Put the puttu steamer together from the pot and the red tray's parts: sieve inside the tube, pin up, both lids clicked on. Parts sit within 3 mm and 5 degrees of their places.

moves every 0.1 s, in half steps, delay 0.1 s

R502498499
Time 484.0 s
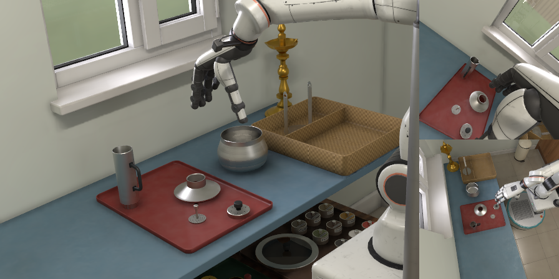C523 R494640635500600500433500575136t521485675i530648677m506649678r482650673l460647646e607572557

Ri499500500m500497500
Ri497500500m500473498r500485502l500497502
R501500502i494500500m501438479r501441491l502469509
Ri493500499m502424446r502416458l509424494
Rm503445439r503430424l510414454
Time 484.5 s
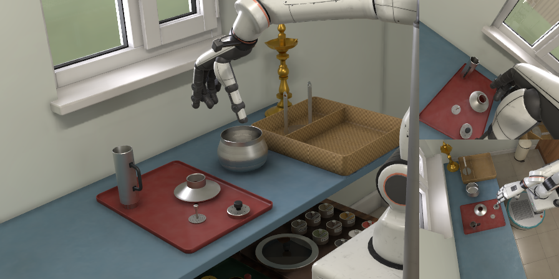C523 R494640635500600500433500574110t521484675i524647677m507585654r483588661l464609655e607572557

Rm502477457r502469435l506445436
Rm501495484r501494470l501486452
Rm500498491r501500497l499501478
Ri500501500m500500493r501500496l501502491
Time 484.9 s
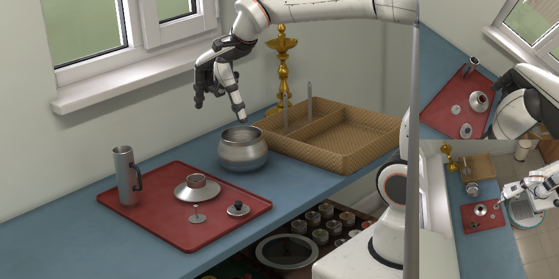C523 R494640635499600500433500575097t521484675i522643678m509562611r485556599l469555590e607572557

R500500504500504500500t500506501i500496500m500500495
R498504510499508503500t500511501i500490500
R491510519500514504500t500513501i500488500
R488516532499522507500t500513500i500489499
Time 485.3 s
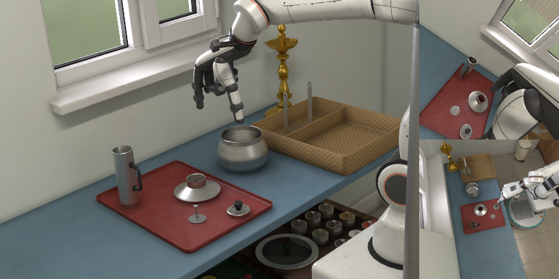C523 R493641637498600500438499579081t522495677i522633678m509562606r486557594l470556585e605571558

R484522538499530507500t500512500i500489500
R482524543500534509500t499512500i499495500
R481526544501534511500t500506500i500496500
R481528544501534513500t500501500i500499500
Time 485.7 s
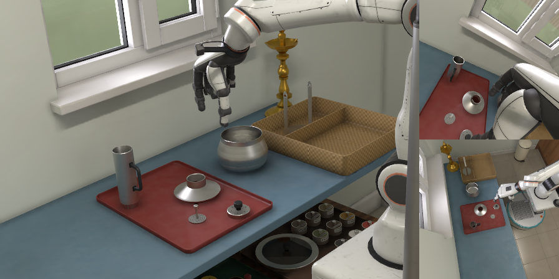C523 R488647647491600499459497591063t521509677i521624678m509562606r486557594l470556585e598571563

R482530541501534513500t500506500i500491500m500500498r500500498l500500499
R483532541501536513500t500502500i500499500m501500500r499500500l501500500
R484532542501534513500t500507500i500494500m500500499r500500499l500500499
R486534542501534513500t500499500i500504500m500500501r500500501l500500501
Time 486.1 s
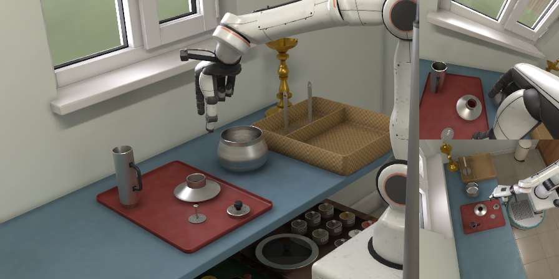C523 R484653655483599502481495598057t521512677i522619678m509562605r486557594l470556584e593570567

R488536541503534512500
R487538539504534514500t500497500
R489538538504534514500
R489540538505534515500
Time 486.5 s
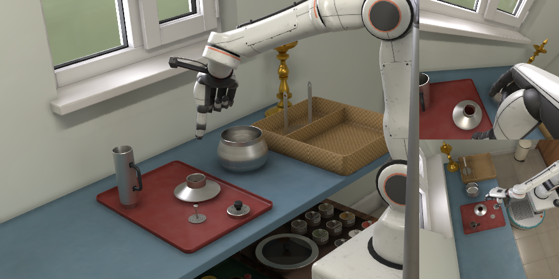C523 R480662665474596509510494599059t521511677i522622678m509562605r486557594l470556585e582572574

R491542537505534515500
R492546536505534515500
R492546535505532515500
R491548533506532517500
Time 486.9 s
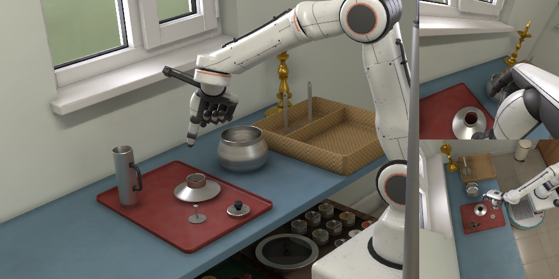C523 R477672674466592519536494593059t521511677i522622678m509562605r486557594l470556585e572574580

R493554532506532517500
R495560533506532517500
R495568533507530516500
R494578531507530516500
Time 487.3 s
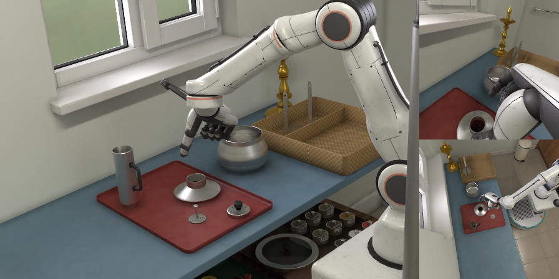C523 R475685682460586531557497582059t521511677i522622678m509562605r486557594l470556585e561580586

R496582526505526515500
R499576518505518511500
R500558509502510505500
R501542502501504502500
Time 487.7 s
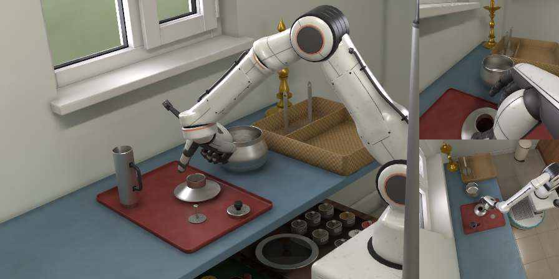C523 R473702687459582539568500573059t521511677i522622678m509562605r486557594l470556585e550587593

R503522501
hold
hold
hold
hold
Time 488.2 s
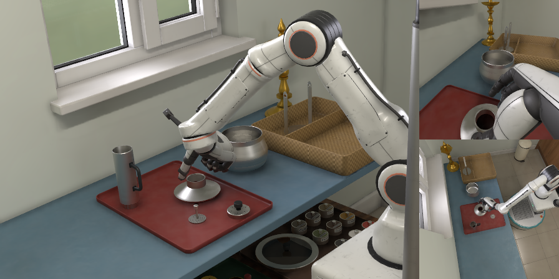C523 R473705687458582539569500573059t521511677i522622678m509562605r486557594l470556585e548588594

hold
R504496500
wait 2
Rt500501500i500499500
R501504497t500506500i500495500
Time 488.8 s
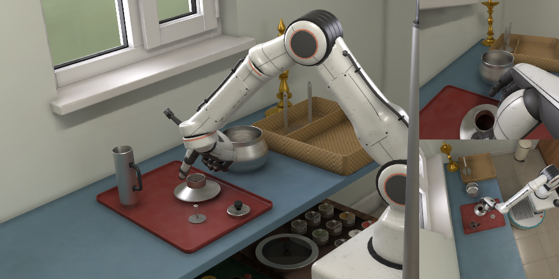C523 R474704687459582539569500573059t521511677i522622678m509562605r486557594l470556585e549588594

R499510498
R499520498t500505500i500495500
R499526498t500504500i500495500
R501530497t500504500i500495500
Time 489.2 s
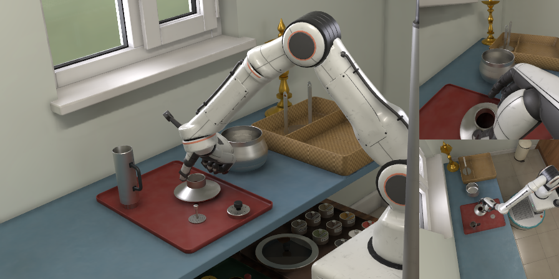C523 R473707687459582539569500573052t521517677i522617678m509562605r486557594l470556585e547589594

R501528497501500502500t500504500i500495500
R502522499t500504500i500495500
R502514499t500504500i500495500
R502504499t500504500i500495500
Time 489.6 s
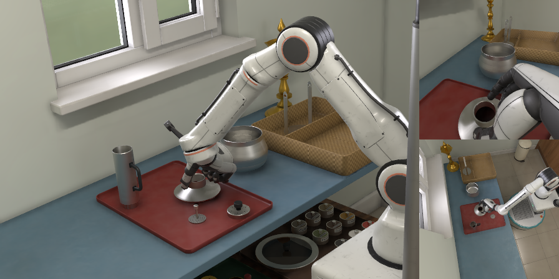C523 R473713686458582540569500573044t521521677i522611678m509562605r486557594l470556585e544592596

Rt500504500i500495500
Rt500504500i500495500
Rt500505500i500495500
Rt500505500i499500500
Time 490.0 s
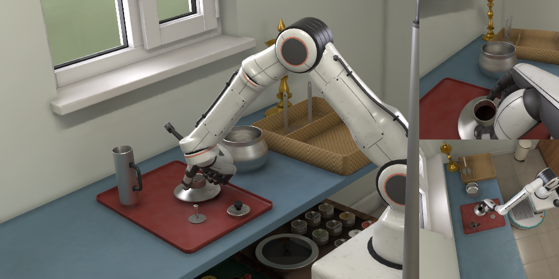C523 R473714686458582540569500573036t522526677i522605678m509562605r486557594l470556585e544592596

Rt500505500
Rt500506499i500492499m500500499r500500499l500500499
Rt502519496i503477495m500500496r500500496l501500496
Rt503532492i505464490m500499495
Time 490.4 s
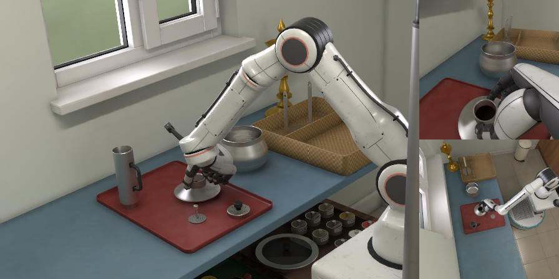C523 R473714686458582540569500573031t521530677i521603678m509562605r486557594l470556584e544592596

Rt503536490i505463489m500500495r500500496l501501496
R502496499t503537489i505463488m500500495r500500496l501501496
R502484499m500500496r500500496
R503466501m500500496r500501496l500501497
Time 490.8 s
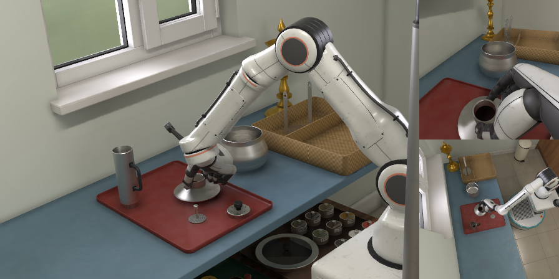C523 R473713686458582540569500573029t522531676i523601678m509562597r486557587l470557578e544592596

R507440506m500500496r500501496l500501497
R512420512500502500500m500500496r499501496l500501497
R522410525500504500500m500500496r499501496l500501497
R533410538500504500500
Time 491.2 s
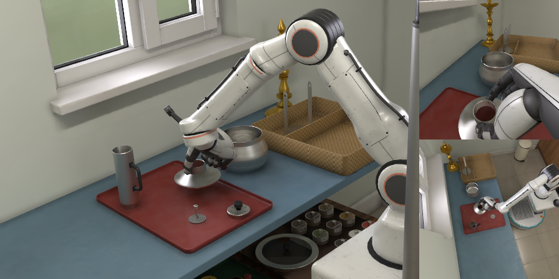C523 R475700688458582540569500572029t521531676i523601678m509562593r486557583l470558575e549588594

R543422551500504500500t505536490m500501497r500502498l500501498
R552432560500506500500
R558442568500506500500m500502498r500502498
R560452574500506500500
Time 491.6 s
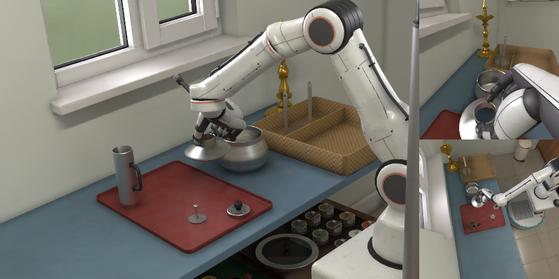C523 R484684700460582541572500569030t521531676i523601678m509563590r486559581l469559573e559582593

R564464576
R566474577502506499500
R566486577503506501500
R564498576503506501500
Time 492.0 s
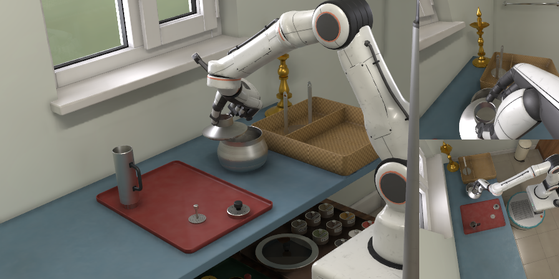C523 R498677718462582542574500567030t521531676i523601678m509564589r486560580l469559573e564582597

R556514565
R541528547502502499500
R526532528t505537489r499501499
R512528512
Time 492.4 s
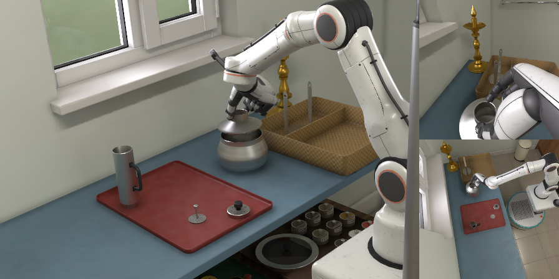C523 R508682731462582543576501566030t521531676i523601678m509564589r486560580l469559573e566584604

R503516501
hold
hold
hold
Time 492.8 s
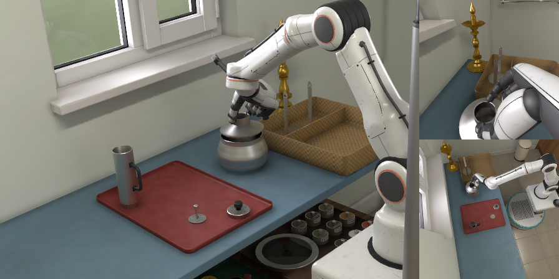C523 R509685732462582544576500565030t521531676i523601678m509564589r485560579l469559572e565586606

Rt506537489
hold
R501498497
hold
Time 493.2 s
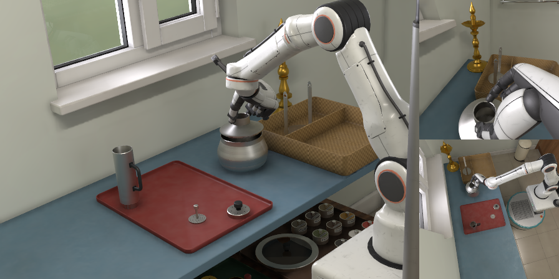C523 R509685732462582544576500565030t523531676i523601678m509564589r485560579l469559572e565586606

R501498497
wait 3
R502500499
R500502500
R500504500
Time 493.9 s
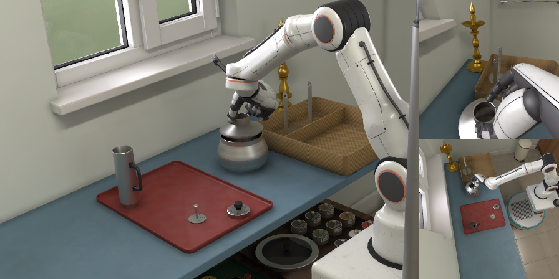C523 R509685732463582544576500565030t523531676i523601678m509564589r485560579l469559572e564586606

R500504500
R500506500
R502506499
R502506499
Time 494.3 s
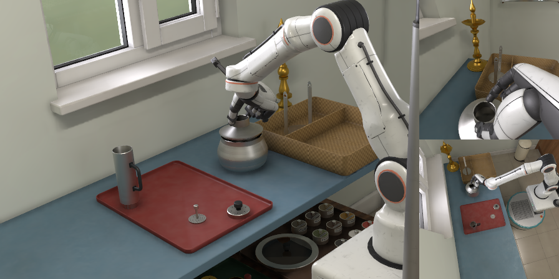C523 R508687732463582544576500565030t523531676i523601678m509564589r485560579l469559572e564587607

R502508499
R502508499
R501508497
R501510497
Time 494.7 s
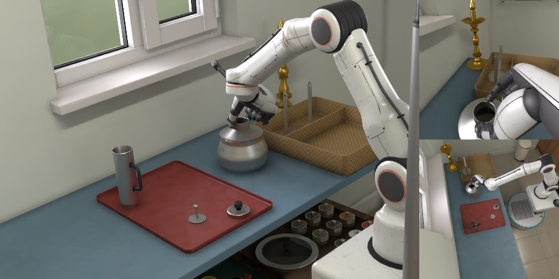C523 R509689732462582544576500565030t523531676i523601678m509564589r485560579l469559572e564587608

R502514499
R502518499
R502522499
R502524499
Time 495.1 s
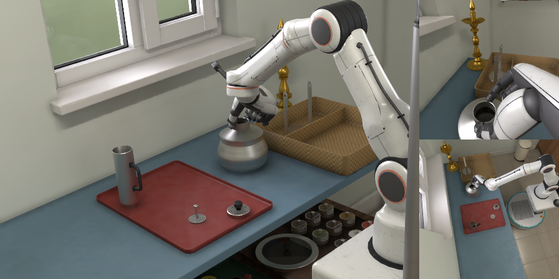C523 R509690732462581544576500565030t524531676i524601678m509564589r485560579l469559572e563587608

R500528500
R500532500t501537489i503464489
R500536500
R500540500
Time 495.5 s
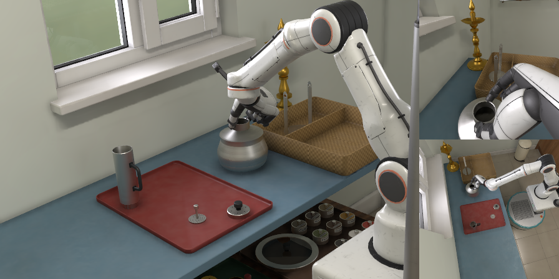C523 R509690732462581545576499566030t524530676i524600677m509564589r485560579l469559572e563587608

R500544500
R501500502497500499500
R500492500
hold
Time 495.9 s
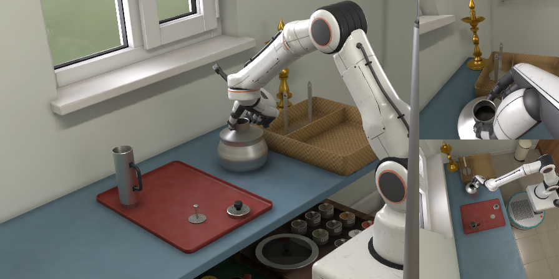C523 R509690732462581544575500566030t523530676i522601678m509564589r485560579l469559572e564587608

hold
hold
hold
R502500499497502499500
R502504499
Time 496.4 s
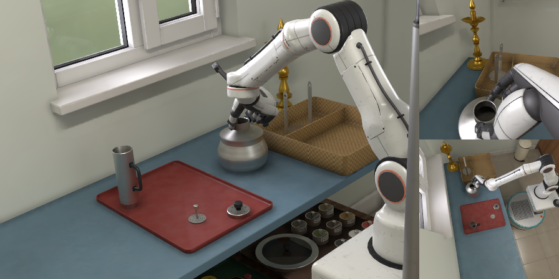C523 R509690732462581544575500566030t523531676i522601678m509564589r485560579l469559572e563587608

R500508500
R502512499
R502516499
R502520499
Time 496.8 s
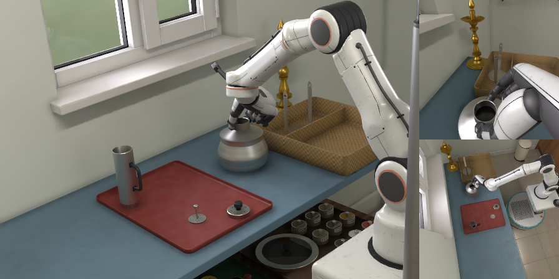C523 R509690732462582544576500565030t523531676i522601678m509564589r485560579l469559572e563588608

R502524499
R500526500
R500530500
R500534500
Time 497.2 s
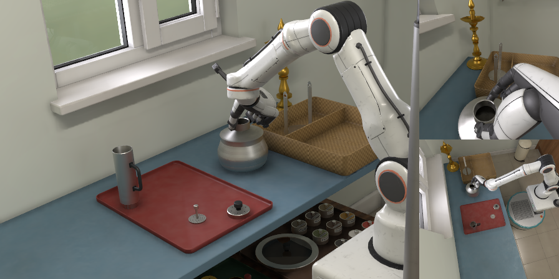C523 R509691732462581545576500565030t524531676i522601678m509564589r485560579l469559572e563588609

R500538500
R501540502
R501544502
R501544502
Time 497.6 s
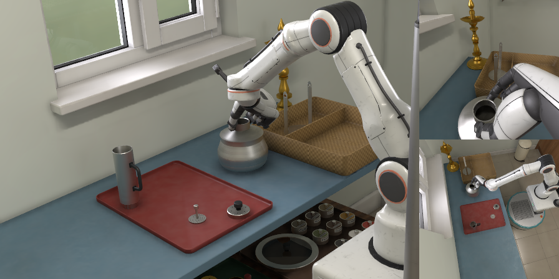C523 R509692732462581545576500565030t525531676i523601678m509564589r485560579l469559572e563588609

R500548500
R498552501
R499502503500500500500
R499500503496500500500
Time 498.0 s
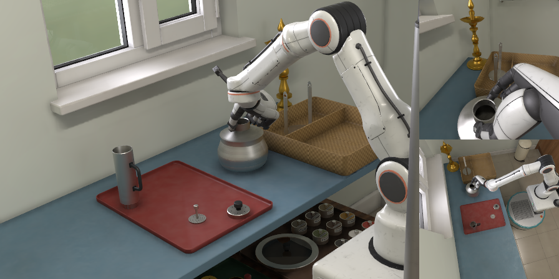C523 R509692732462580546576499565030t526530676i523600677m509564589r485560579l469559572e563588608

hold
hold
hold
hold
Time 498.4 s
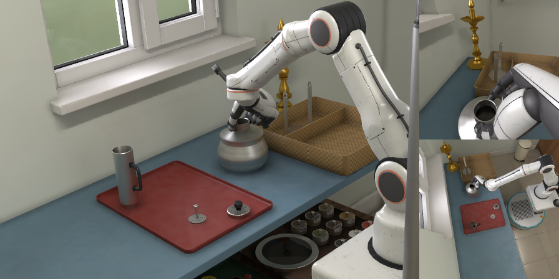C523 R509691732462581545576500565031t523530676i522600677m509564589r485560579l469559572e563588609

R502504499497500499500t502532492i504469491
R502502499t500514498i501487498
R500500500t500499500i500501500
R500494500t500499500
R502482499t500499500i500502500
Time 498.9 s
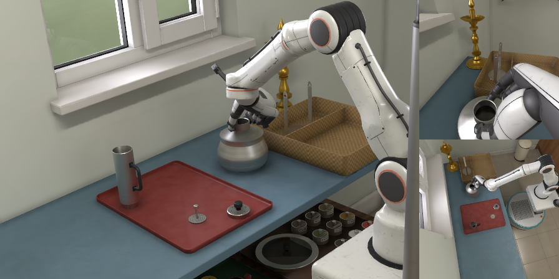C523 R509691732463582544576500565032t523529676i522601678m509564589r485560579l469559572e563588609

R499468498t500499500i500501500
R492460493t500496500i500504500m500500501r500500501l500500501
R483462486500498500500t499490500i500511500m500499507r501496504l500500504
R461464472500494500500t499487500i500515500m500499508r500497509l500499505
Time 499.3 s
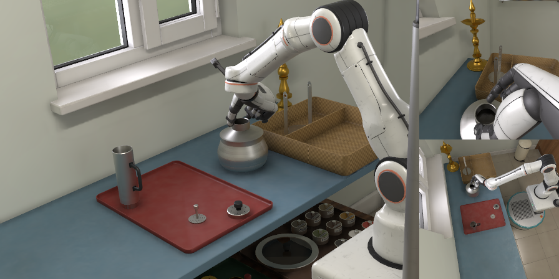C523 R508686732462582544576500565036t523527676i522604678m509564589r485560580l469559573e564586607

R441466459500492500500i500511500m500500508r500499506l501497508
R427468450501488502500t499495500m500500508r500500504l501498505
R420470446501486502500t499499500m500499507r500500503
R420474444501484502500m500499506l501500502
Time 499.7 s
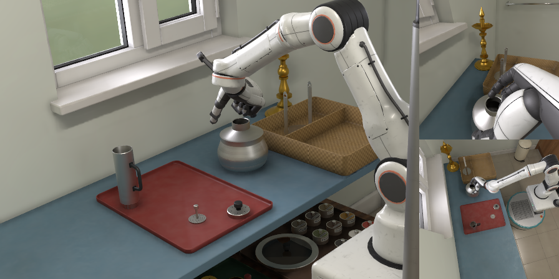C523 R496679724460581542572500570055t522514676i522618678m509563599r486558588l469557581e563584601

R417476443501480502500r500500503l500500502
R418478445501480502500r500500503l500500502
R418480445499480503500r500500503l500499502
R417482443499478503500r500500503l501499501
